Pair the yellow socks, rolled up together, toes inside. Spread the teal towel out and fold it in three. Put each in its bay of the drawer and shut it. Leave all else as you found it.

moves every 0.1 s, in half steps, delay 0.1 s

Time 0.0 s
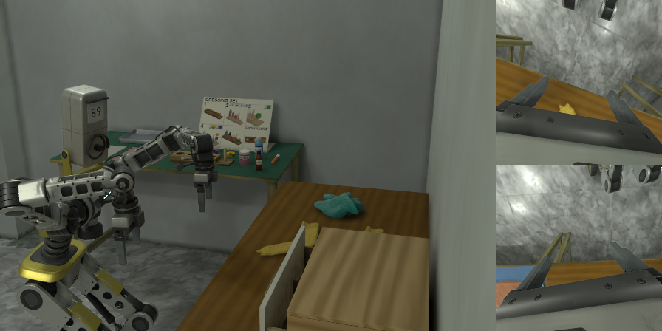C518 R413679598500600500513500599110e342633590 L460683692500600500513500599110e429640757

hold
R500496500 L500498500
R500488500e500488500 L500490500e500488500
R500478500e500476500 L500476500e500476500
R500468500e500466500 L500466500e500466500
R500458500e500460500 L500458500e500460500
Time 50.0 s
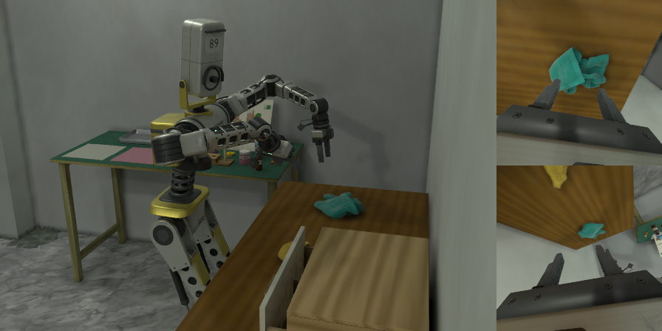C518 R531644679546572552425500566060e442608616 L576673785513599493546500589071e524607844

L501500499
hold
hold
hold
L505520515504508504500
L509542531507518510500
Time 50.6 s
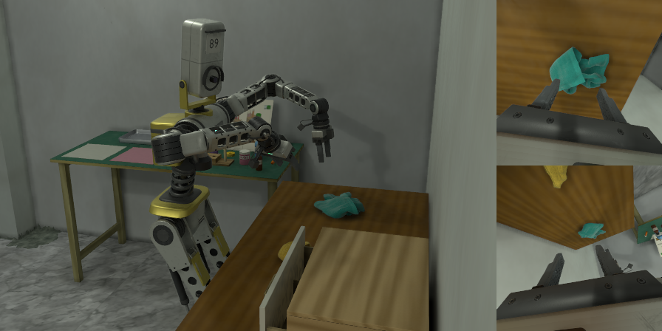C518 R531644679546572552425500566060e442608616 L576673785512599493547500588071e525607844

L513564545509526514500
L516576553509530514493e513540498
L517584555507530510500e509548503
L516588550506528505494e507544501
L515588545503526503500
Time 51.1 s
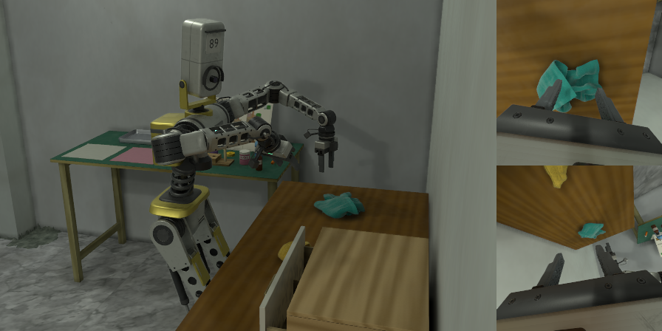C518 R531644679546572552425500566060e442608616 L579690796501600499565500576064e527615843

L514584541501524501496
L511568532500520500500
L508546521500514497500
L505522510
hold
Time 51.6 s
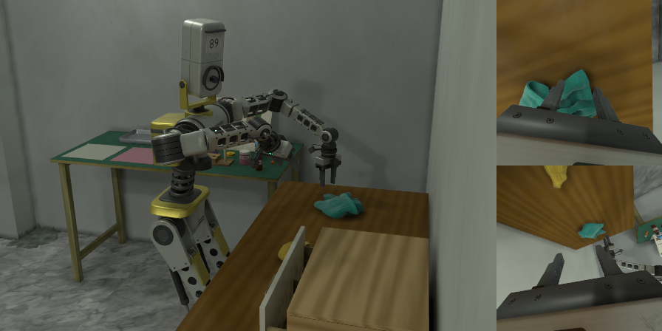C518 R531644679546572552425500566060e442608616 L583710806500600500579500561054e529624842

L501500501500500500500
hold
hold
L500520497
L500542497
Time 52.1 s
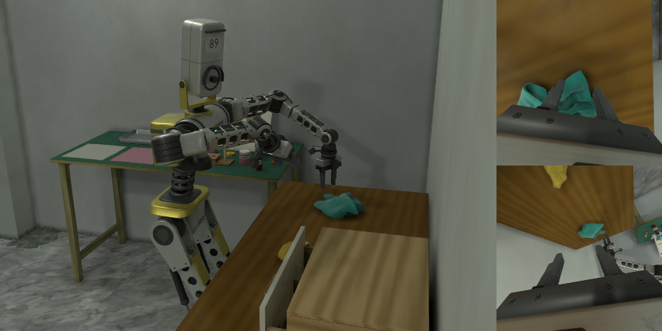C518 R531644679546572552425500566060e442608616 L583711806500600500579500561054e529625842

L499552499
L500548500
R500500500 L499540499e510514487
L500530500500500500482e510508487
L499516501
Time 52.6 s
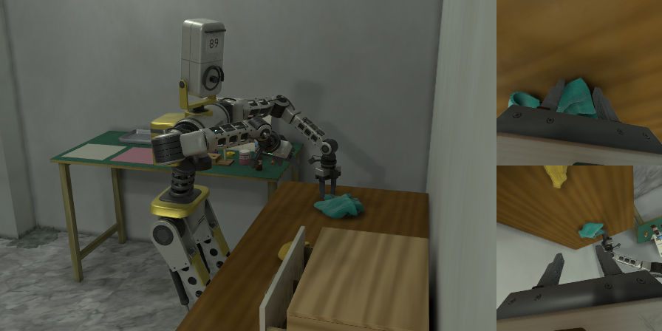C518 R531644679546572552425500566060e442608616 L583723806500600500580500561054e532629838

L497506503500500500490
L496506507500500500490
L496506507501500501490
L496506507503500500490
L495506506501500501490
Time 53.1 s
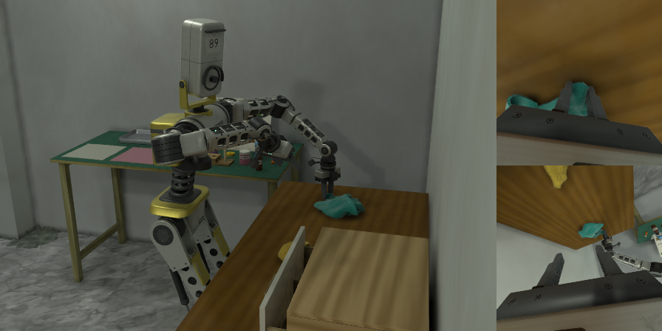C518 R531644679546572552425500566060e443608616 L582724806500600499579500561028e531629839

L495506506501500501490
L497506506501500501490
L499506504501500501491
L499506504501500501492
hold
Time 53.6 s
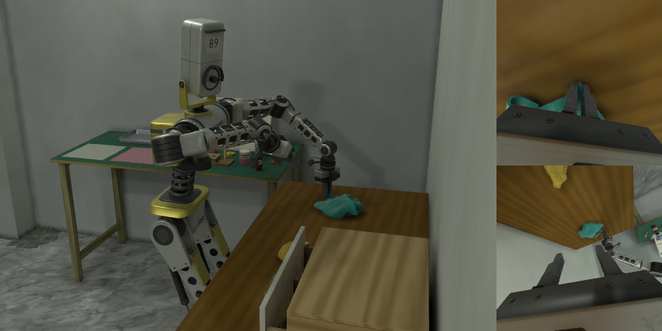C518 R531644679546572552425500566060e442608616 L582724807500600499580500561008e531629839

hold
L497486497501494499500
L495464490500488497500
L497438480498482496500
L495420473497480494500
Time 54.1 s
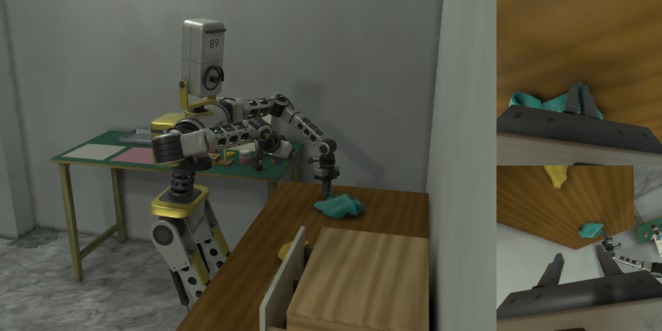C518 R531644679546572552425500566060e443608616 L581719805501600499576499565006e529626842

L495406468496476493500e481460520
L492398465496472493500
L492394462496470493500
L493392461496472496500
L492394456496474496500
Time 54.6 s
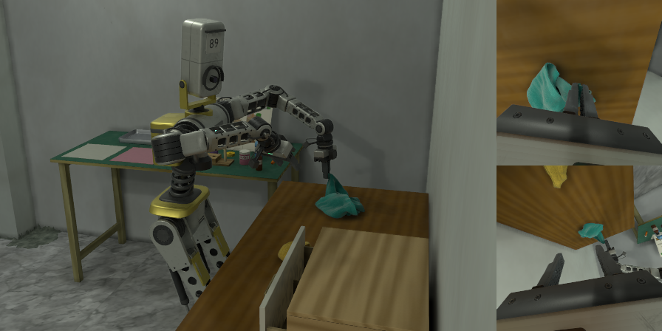C518 R531644679546572552425500566060e443608616 L580692796509600497558498582006e525617846

L489398451496476496500e501460490
L489400445496476496500e505456483
L488402442496478499500e509458476
L486404440496480499500e512458470
L485406437496482499500e513458466
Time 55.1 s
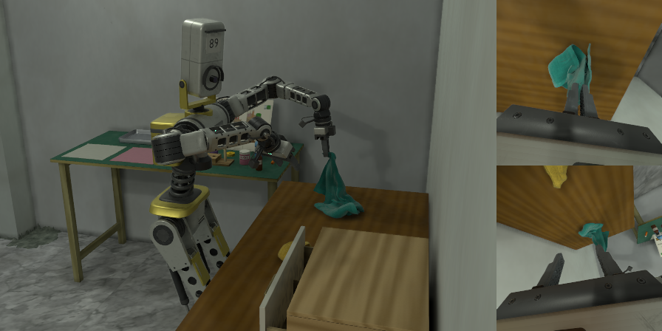C518 R531644679546572552425500566060e443608616 L577667783513599495540499591006e526608843

L484408433496484499500e514454459
L485412431496484502500e513452452
L485412428496486502500e511452447
L482412428494486500500e510452443
L482410428496486499500e505452442
